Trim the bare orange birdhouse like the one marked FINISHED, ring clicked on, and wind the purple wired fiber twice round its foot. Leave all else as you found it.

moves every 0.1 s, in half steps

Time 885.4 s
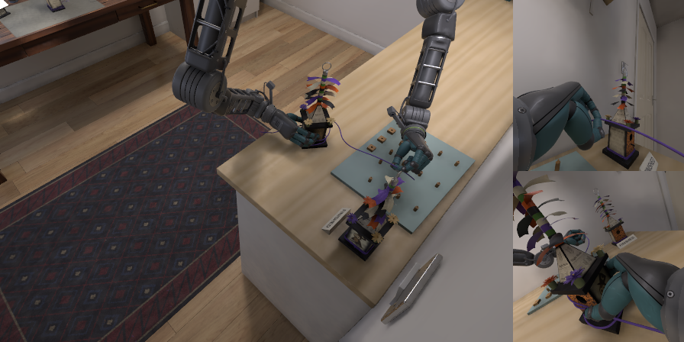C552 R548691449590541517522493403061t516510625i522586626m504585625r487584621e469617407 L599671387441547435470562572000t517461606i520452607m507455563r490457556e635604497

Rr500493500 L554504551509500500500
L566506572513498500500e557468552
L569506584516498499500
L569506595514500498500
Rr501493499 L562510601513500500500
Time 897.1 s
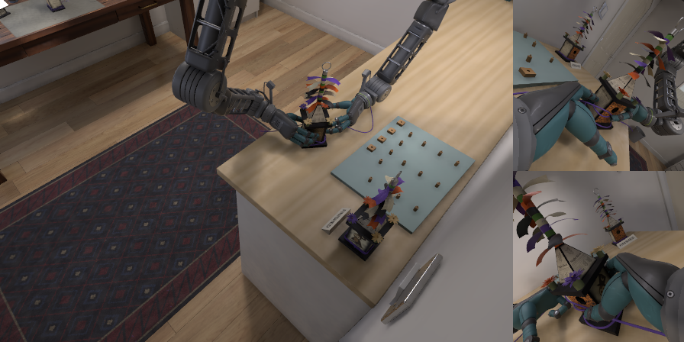C552 R548691449589541517522493403061t517509625i521585625m504583625r487582621e469617407 L563692465405531500501501600096t515512623i524394624m506392626r490460566e645605518

L496500500
Lm500501500
Lm500502500
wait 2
L501500503i500501500
L507500503
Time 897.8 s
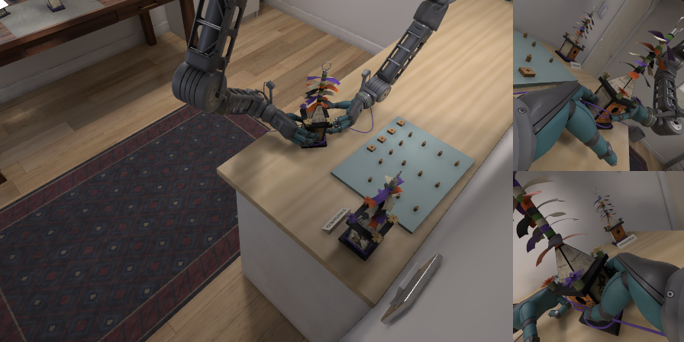C552 R548691449589541518522493403061t517509625i521585625m504583625r487582621e469617407 L563692465405530500501501600096t515512623i524395624m506394625r490460566e645605518

L514496502
L523494504503502499500i500499500
L529488504
L535482505
L535464505m500499500e530462502
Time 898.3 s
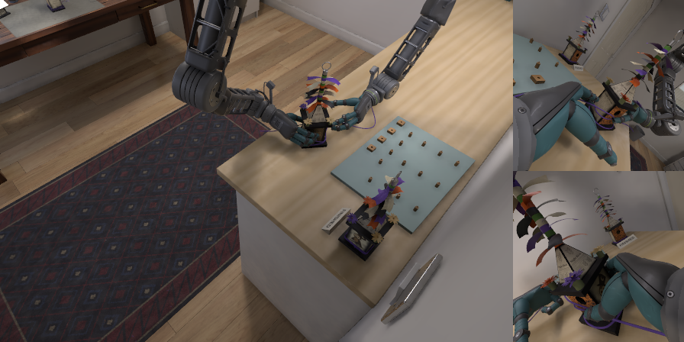C552 R548691449590541518522493403060t517509625i521585625m504583625r487582621e469617407 L570689466405531501501499600096t515512623i524394624m506395625r490460566e648601519

L532442506
L533420504
L532408506
L529408504500502500500
L523420504
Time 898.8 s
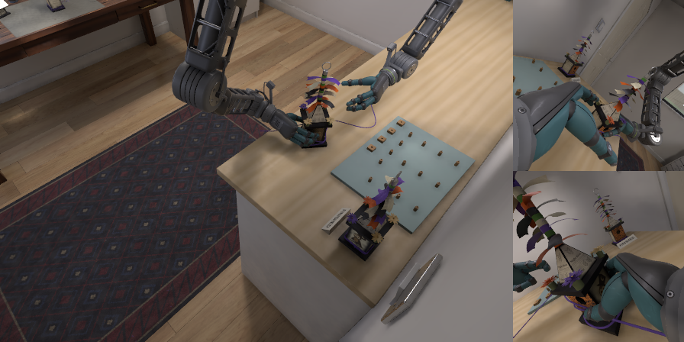C552 R548691449590541518522493403061t517509625i521585625m504583625r487582621e469617407 L578667467405531502502500600096t515512623i524394624m506394625r490460566e660583525

L517442501
L510466502
L504484502
hold
hold
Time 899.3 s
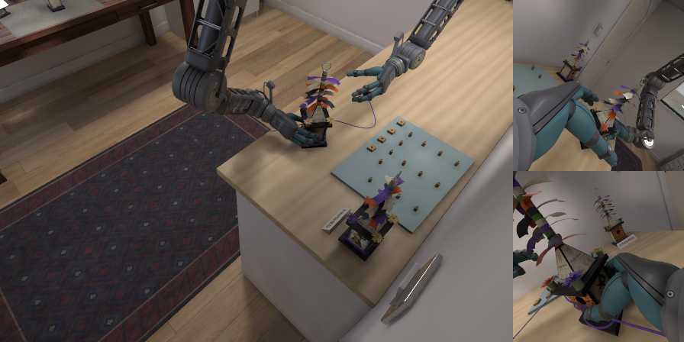C552 R548691449590541518522493403061t517509625i521585625m504583625r487582621e469617407 L580660467405531502502500600096t515512623i524394624m506394625r490460566e663576528

hold
hold
Rt502545489i500474496m500487498r501497500
Rt499515500i500498499m500507499r500512500
Rt500482498i500525495m500524497r500528496
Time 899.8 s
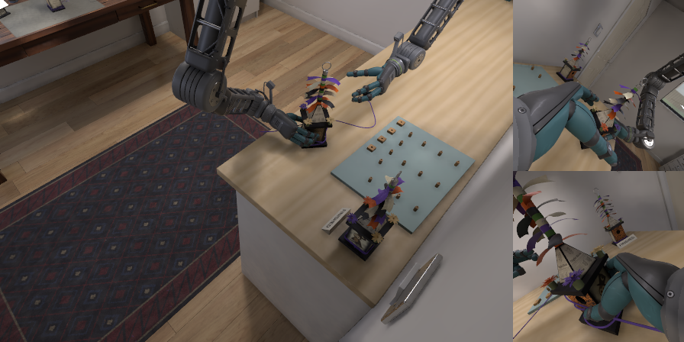C552 R548691450589541518522493403063t517509625i521588625m504587625r487588622e469617407 L580660467405531502502500600096t515512623i524394624m506394625r490460566e663576528

Rt501467491i500532491m500530494r501530494
Rt498462488i500533488m500526494r501525493 L501500498
Rt496477490i500516493m500518493r500515494
Rt498493496i500504498m500508497
hold
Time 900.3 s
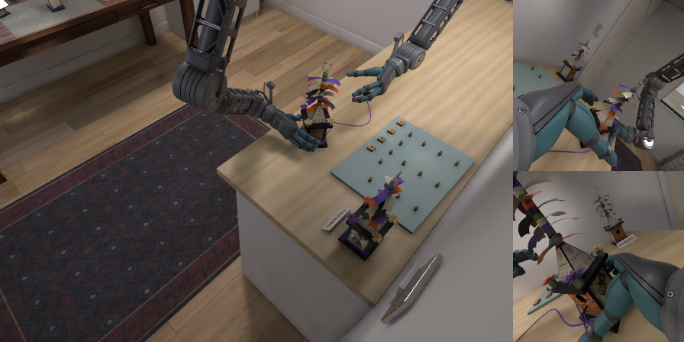C552 R548692449590541517522493403096t514473615i521620615m504620617r487620613e469617407 L580660467405531502502500600096t515512623i524394624m506394625r490460566e663576527

hold
Rt500501500
hold
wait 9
L500496500
R497498501 L502490501
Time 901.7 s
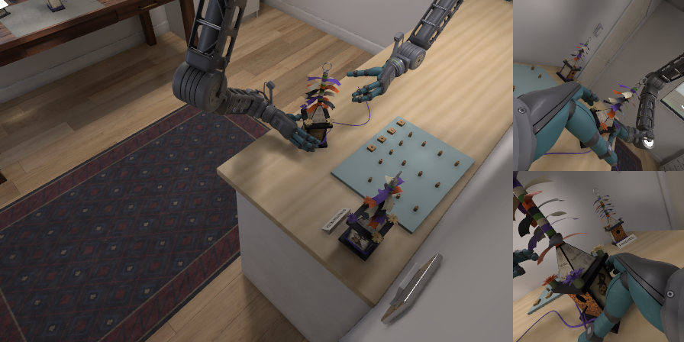C552 R548692449590541517522493403096t515475615i521620616m504620617r487621613e469617407 L580660467405531502502500600096t515512623i524394624m506394625r490460566e663576528

R493494501 L506480501
R487488500e497494492 L508466501
R481484498 L510454502
R475480497 L514446502
R468476498501500498500 L514442502
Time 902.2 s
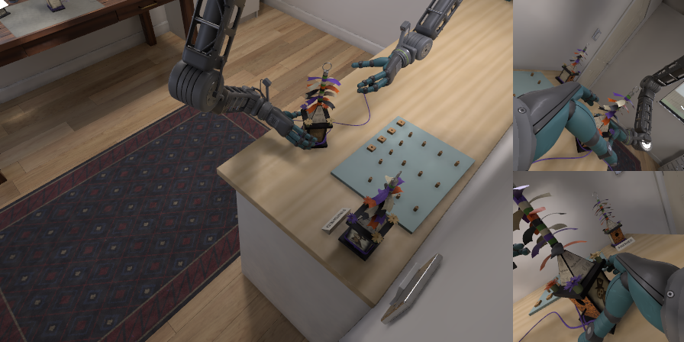C552 R544688449589541517522493403096t515475615i521620616m504620617r487621613e467615405 L582650467405531502502500600096t515512623i524394624m506394625r490460566e665568531

R458468501 L514440502
R450460499 L513440501502500501500e506456536
R441452499 L513440501e502464545
R439446499 L512442503e498470548
R441442499 L512448503e497472545
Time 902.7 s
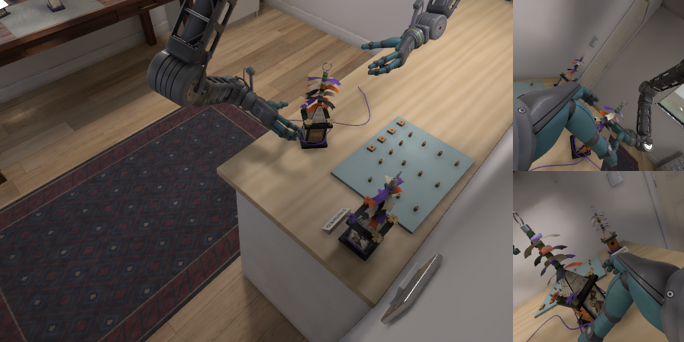C552 R531677449590541518522493403096t515475615i521620616m504620617r487621613e458606400 L586634468405531502502499600096t515512623i524394624m506394625r490460566e666557542

R448442498 L510460502e496482533
R454448499 L506474501e497488521
R465458499 L503486499e499494508
R478470501 Le500496500
R489484499
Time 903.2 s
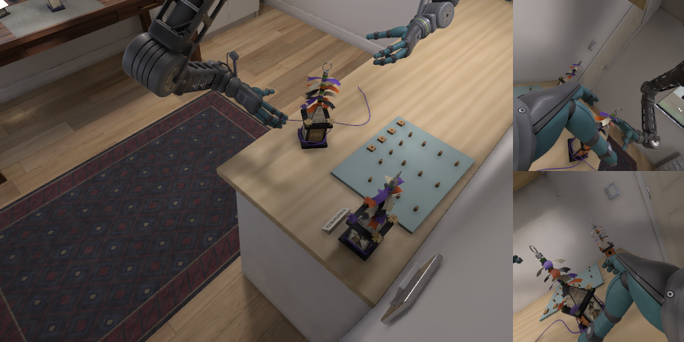C552 R520664449590541518522493403096t515475615i521620616m504620617r487621613e450596397 L587627468405531502502500600096t515512623i524394624m506394625r490460566e666553547

hold
hold
hold
R496496500t500491494i500510491m500511491r500509492
R489488499t500489492
R476474500r500509493
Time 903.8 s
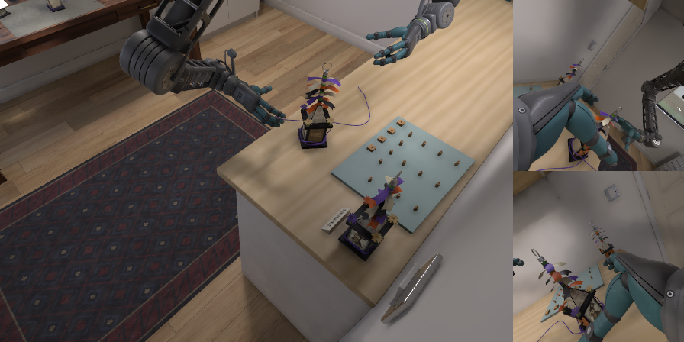C552 R518662449590540517522493403096t515468611i521627610m504628611r487627607e449595397 L587627468405531502502500600096t515512623i524394624m506394625r490460566e666553547

R467464500t500496495
R456456500e467458496
R454450499e464450497
R457452498
R463458499
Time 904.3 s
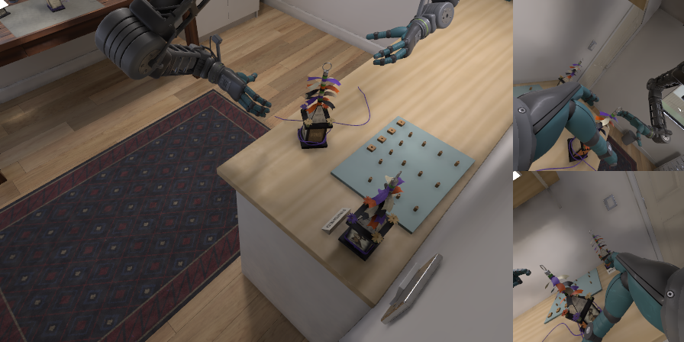C552 R507651448590541518522493403096t515464606i521630607m504631608r487631605e442583395 L587627468405531502502500600096t515512623i524394624m506394625r490460566e666553547

R474470499
R484482501
R493492501
hold
hold
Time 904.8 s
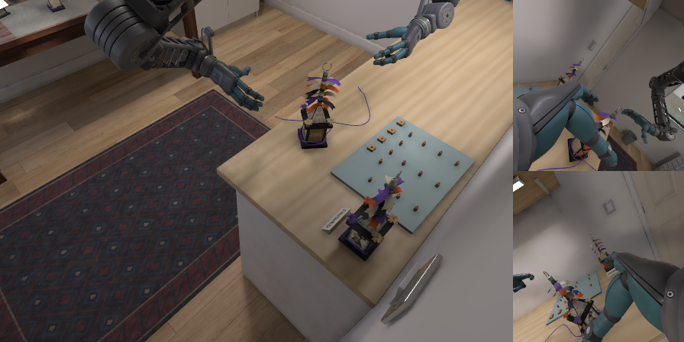C552 R503646448590540517522493403096t515464606i521630607m504631608r487631605e440579395 L587627468405531502502500600096t515512623i524394624m506394625r490460566e666553547

hold
hold
hold
hold
hold
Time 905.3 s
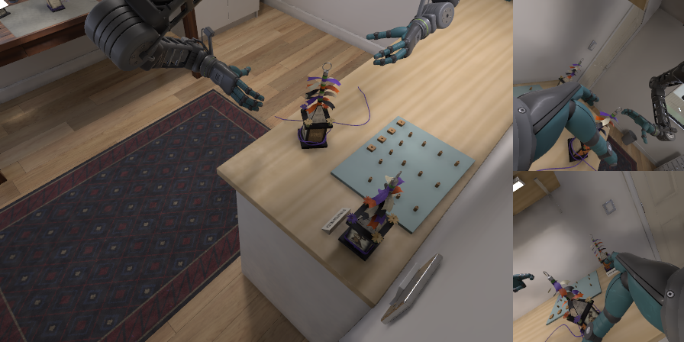C552 R503646448590540517522493403096t515464606i521630607m504631608r487631605e440579395 L587627468405531502502500600096t515512623i524394624m506394625r490460566e666553547

hold
hold
hold
hold
hold
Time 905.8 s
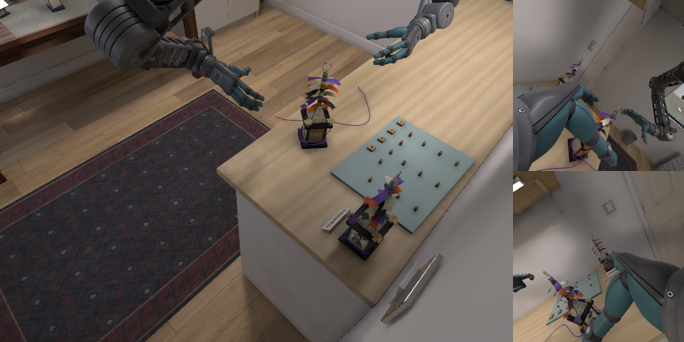C552 R503646448590540517522493403096t515464606i521630607m504631608r487631605e440579395 L587627468405531502502500600096t515512623i524394624m506394625r490460566e666553547

done
